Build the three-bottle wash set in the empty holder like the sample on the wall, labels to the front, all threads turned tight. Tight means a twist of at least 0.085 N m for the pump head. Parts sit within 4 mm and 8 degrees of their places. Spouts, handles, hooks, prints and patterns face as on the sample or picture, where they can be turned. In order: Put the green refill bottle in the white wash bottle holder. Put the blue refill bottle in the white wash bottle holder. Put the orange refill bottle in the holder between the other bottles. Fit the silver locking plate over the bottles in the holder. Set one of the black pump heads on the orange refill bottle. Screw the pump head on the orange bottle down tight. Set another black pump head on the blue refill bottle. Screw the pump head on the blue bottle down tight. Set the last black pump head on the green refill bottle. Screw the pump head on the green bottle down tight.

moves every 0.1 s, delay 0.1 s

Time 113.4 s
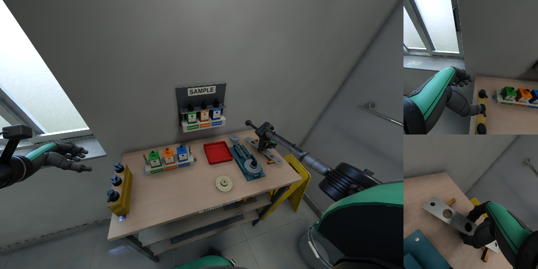C541 R591645387499600500582501557038t515520624i524573626m506573626r490540566l478539560e592578292 L408588316542582538567500425064t515493624i521414625m504414626r488413621l472411609e375539200

Rt501519496i499491498m499491497r500500497
Rt501518496i499489498m499489497r500500497l501500497
Rt501518496i499488498r500500497
Rr500500497l500500498
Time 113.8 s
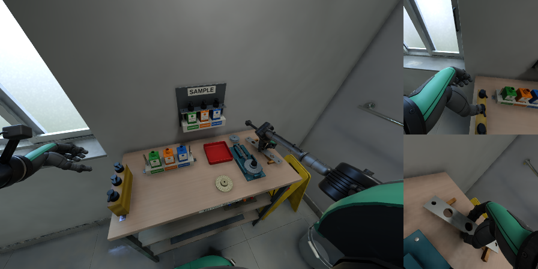C541 R591645387499600500582501557035t515523624i523573625m506573625r490540562l479539556e592578291 L408588316542582538567500425064t515493624i521414625m504414626r488413621l472411609e375539200

Rt501520495i499490498r500500497l500500498
R500496500
R500491500r500501497l500501498
R500486500
